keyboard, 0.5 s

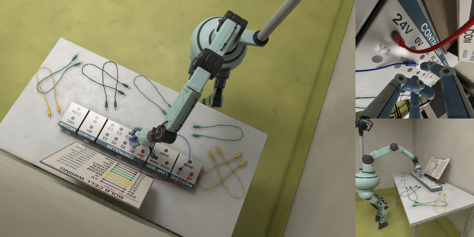R -52 1437 341, -55 83 10, -82 -56 13, 33, tips 0 28 103, 19 11 147, -20 12 147. Base. Camera 1531, 11 95 30, 99 -11 0

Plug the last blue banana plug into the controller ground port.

> a1 f34 w7 q3
